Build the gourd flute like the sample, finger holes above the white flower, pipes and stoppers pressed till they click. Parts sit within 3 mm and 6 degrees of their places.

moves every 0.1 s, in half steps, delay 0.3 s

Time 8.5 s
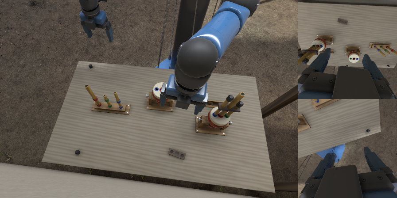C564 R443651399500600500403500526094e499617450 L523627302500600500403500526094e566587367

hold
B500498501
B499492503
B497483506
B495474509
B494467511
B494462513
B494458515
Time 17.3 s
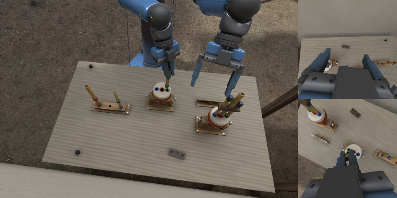C564 R520653347521591464413500451013e464610435 L545619312478577440406500534094e553611418

hold
hold
hold
hold
R500500500
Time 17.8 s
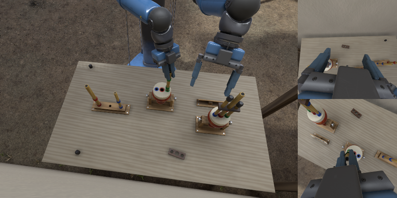C564 R521654346521591464413500451013e464609434 L545619312478577440406500534094e553611418

hold
R502498499
hold
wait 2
R499500503
R499502503
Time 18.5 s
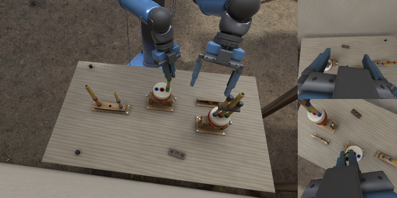C564 R521654346521591464413500451013e464609434 L545619312478577440406500534094e553611418

R498504501
R498506501
R500510500
R500510500
R500510500
R500510500
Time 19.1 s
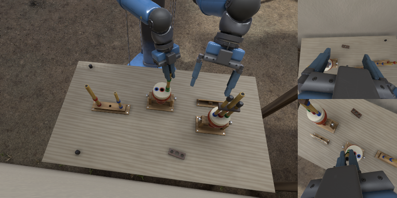C564 R521655346521591464413500451013e464609434 L545619312478577440406500534094e553611418

R500508500503500501500
R500508500
R500510500
R500512500
R502510499
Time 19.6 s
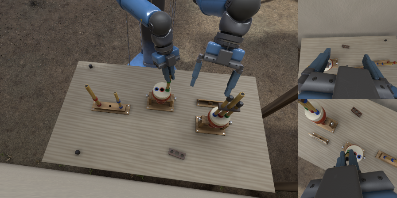C564 R521658346521591464413501451013e464609434 L545619312478577440406500534094e553611418

R500516500
R502520499
R502526499
R502530499
R502534499
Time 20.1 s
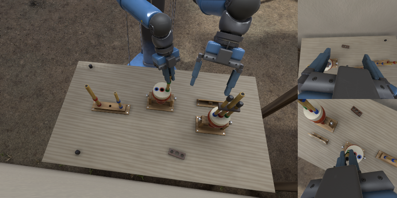C564 R521659346521591464413500451013e465609433 L545619312478577439406500534094e553610418

R502538499
R502542499
R502548499
R502552499
R503504493503500501500
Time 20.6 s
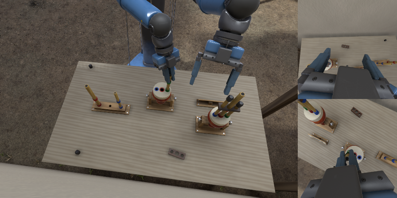C564 R521659346521590463413500451013e465609433 L545618313479576439406501534094e553610419

hold
hold
hold
hold
L502502499
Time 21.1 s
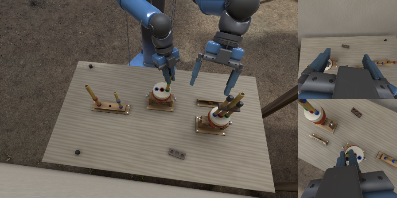C564 R521660345521591463413500451013e465609433 L545619312479577440406500534094e553611418

R503502493
R502496496
R501494497
hold
hold
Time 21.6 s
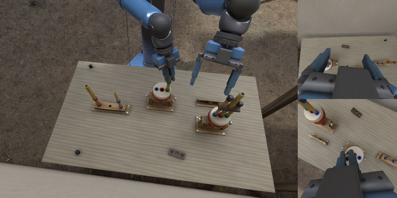C564 R521660346521590463413500451013e464609433 L545619312479577439406500534094e553611418

R500498500500500500500
hold
hold
hold
R500500500
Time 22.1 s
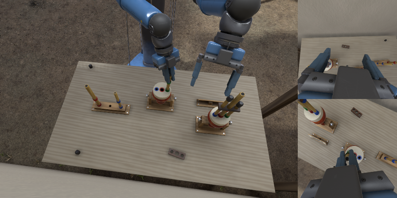C564 R521660346521590463413500451013e464609434 L545619312478577440406500534094e553611418

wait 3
R500500500500500500517
R500498500
R501498497
R500496496501500502500
hold
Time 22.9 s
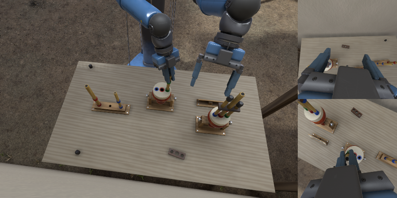C564 R521660346521590462413500451013e464610434 L545619312478577440406500534094e553611418

R500500500
hold
R501500502
hold
hold
hold
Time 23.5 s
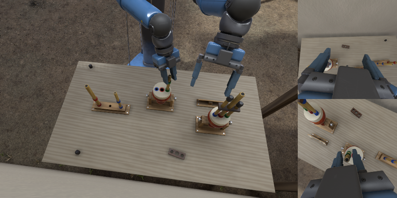C564 R521659345521590463413500451030e464609433 L545619312478577440406500534094e553611418

hold
hold
R498500501
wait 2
R498498504
R490486518
R480474532500500500504
R461474540503504501500
R443486540506508501500
R427516519507512503500
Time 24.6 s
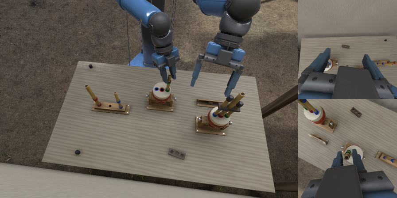C564 R520658347521590463413500451030e463610435 L545619312478577440406500534094e553611418

R417546495509516504500
R411558485512518504500
R411558485512520504500
R410558488512520504500
R408558489512520504500
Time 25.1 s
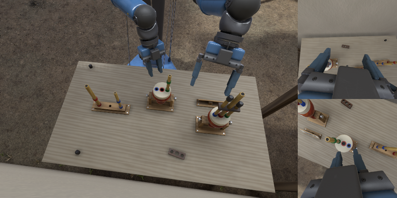C564 R504659353516593466409501459034e456614443 L545619312478577439406500534094e553611418

R409554490510518505500
R410552492509518504500
R413550493511518503500
R420546493511518503500
R439536493508514502500
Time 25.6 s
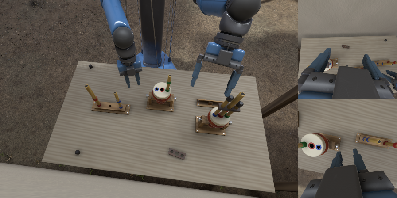C564 R478675350507597475403501476034e451614441 L545619312478577440406500534094e553611418

R459524495506508501500
R480510498501504502500
hold
hold
hold
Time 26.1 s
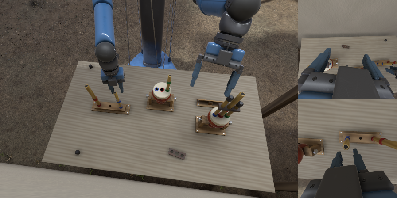C564 R459687348503598483401501490034e447612435 L545619312478577440406500534094e553611418

R500500500
hold
hold
R499500498
hold
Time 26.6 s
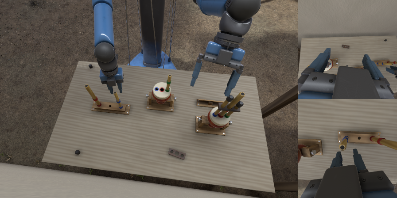C564 R459687348502598482400501491034e447612436 L545619312478577440406500534094e553611418

hold
hold
R506512482501500502500
R510524463
R509524457
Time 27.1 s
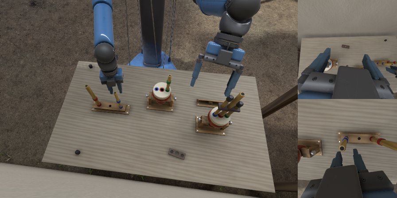C564 R459687347502598482400501491034e447612435 L545619312478577440406500534094e553611418

R505520462
R501510478
hold
hold
R499498503500500500466
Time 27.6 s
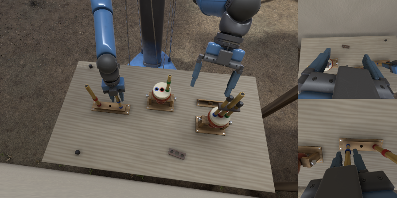C564 R460693338502599483400500491034e449607424 L545619312478577440406500534094e553611418

R501500502
hold
hold
hold
hold
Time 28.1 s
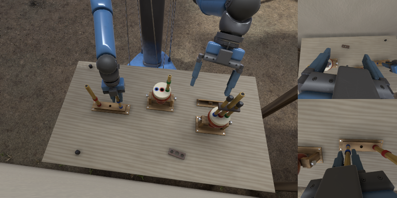C564 R460693339502599483400500491019e449607423 L545619312478577440406500534094e553611418

hold
hold
R500480500
R503458501
R515440502500496500500
R531432509502490499500
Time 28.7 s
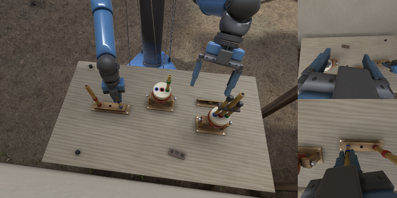C564 R460692339502599483400500491017e449607423 L545619312478577440406500534094e553611418

R556436515502486499500
R574444517500480500500
R581450520500478500500
R583448519500478500500 L500500500
R581446520500480500500
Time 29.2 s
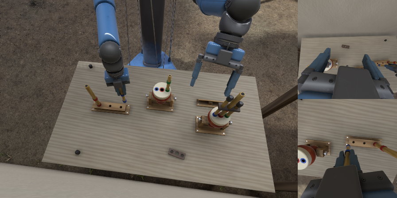C564 R470676341503599483402500482017e451609428 L545619312478577440406500534094e553611418

R578444523502480499500
R575440522502480499500
R574440520500480500500
R572452517500482500500
R563468510500484500500
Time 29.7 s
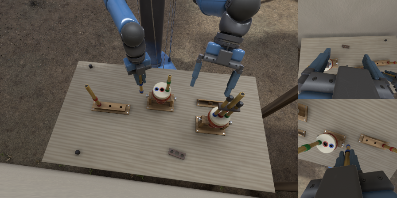C564 R492661347506599484407500463017e457609430 L545619312478577440406500534094e553611418

R541496498502490499500
R520518490
R505518492
hold
hold
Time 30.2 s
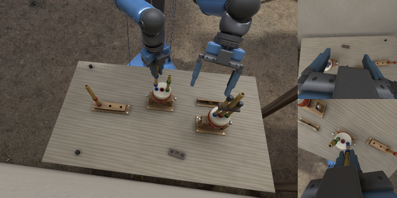C564 R507653349508599486413500450017e464607427 L545619312478577440406500534094e553611418

hold
hold
hold
hold
hold
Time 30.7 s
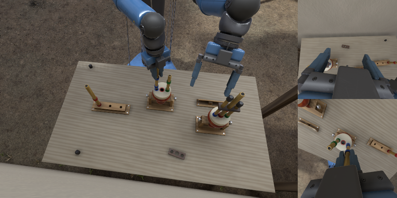C564 R508655348509599486413500451017e464606426 L545619312478577440406500534094e553611418

hold
R502500499
R503502498
R502506499
R500508500
R500510500
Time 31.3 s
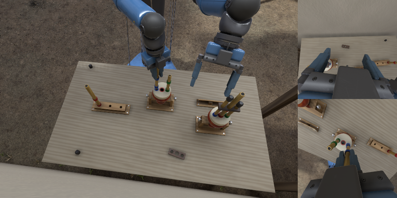C564 R508655348508599486413500451017e465606426 L545619312478577440406500534094e553611418

R500510500
R498508501
R498508501497500499500
R498510501
R499510503
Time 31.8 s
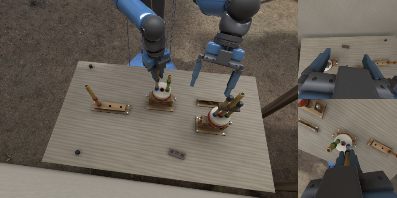C564 R508657348508599486413500451017e465606426 L545619312478577440406500534094e553611418

R500510500
R500510500
R500512500
R500516500
R498522501
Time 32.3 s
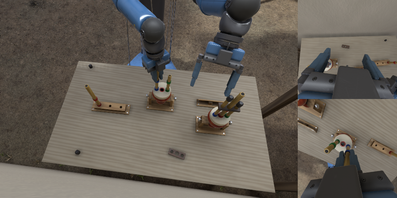C564 R508660348509598485413500451017e464606427 L545619312478577440406500534094e553611418

R498526501502500499500
R497530502
R498536504
R496540505
R496544505
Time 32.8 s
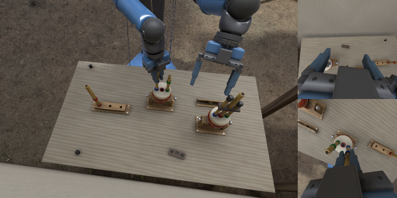C564 R508660347510598483413500451017e464606427 L545619313478577439406500534094e553611419

R495548503
R495552503
R495552503
R500504493500500500500
hold
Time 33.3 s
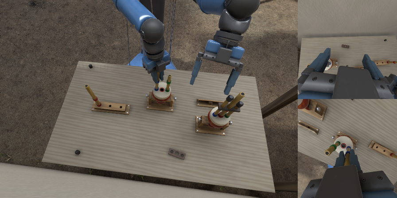C564 R509661347511598482413501451017e464606426 L545619313479576439406500534094e553611419

L500502493
hold
hold
hold
R501498494503500501500
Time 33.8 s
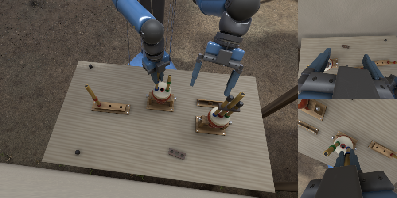C564 R508662347511598482413500451017e464607428 L545619312478577440406500534094e553611418

R501494497
hold
hold
hold
R500500500500500500500
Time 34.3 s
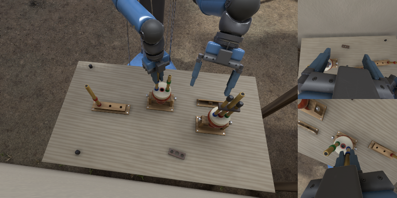C564 R508662347511598482413500451017e464607428 L545619312478577440406500534094e553611418

hold
hold
hold
R500500500500500500500
hold
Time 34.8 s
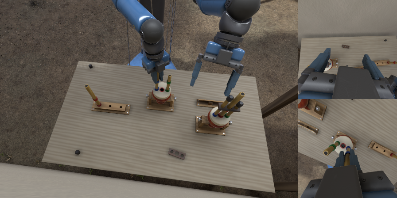C564 R508662347511598482413500451017e463607428 L545619312478577439406500534094e553611418

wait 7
R502498499500500500513
R501496494503500501500
hold
R502496496
R500500500
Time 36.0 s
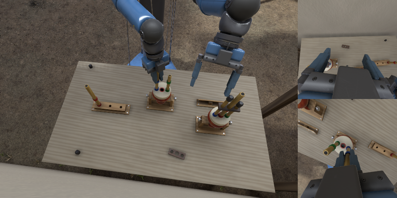C564 R508662347511598481413500451017e463607428 L545619312478577440406500534094e553611419

hold
hold
hold
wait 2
R499500503
hold
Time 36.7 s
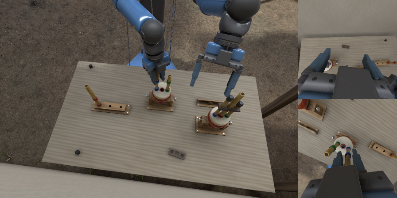C564 R508661347511598483413501451030e464607427 L545619312478577440406500534094e553611418

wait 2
R492486517
R479472534500500500508
R461466540
R444468539499498498500
R423484517496494498500
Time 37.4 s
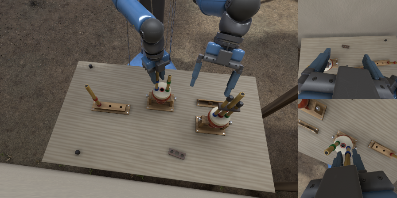C564 R508660348510598483413501451030e463607429 L545619312478577440406500534094e553611419

R408504491496492498500
R399512478496492498500
R398512476496492498500
R400512479496492498500
R400510482494492499500
